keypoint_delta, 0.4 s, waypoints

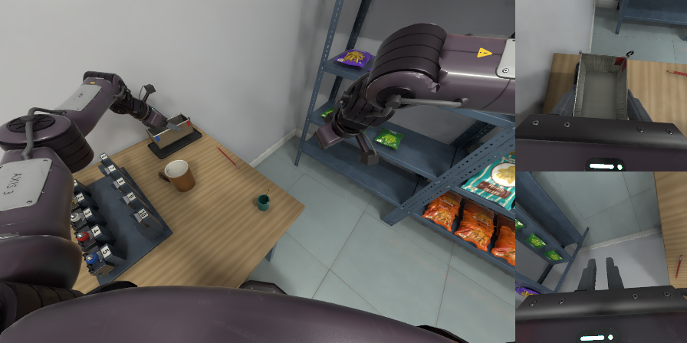R 202 335 379, 6 86 50, -90 26 -35, 16. L -368 461 633, 43 79 45, 72 0 -69, 70. Base. Head 7 51. Camera 540, 0 78 63, 100 0 0

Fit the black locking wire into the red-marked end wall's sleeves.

R500500500 L500507500494500506508500492 B500500500
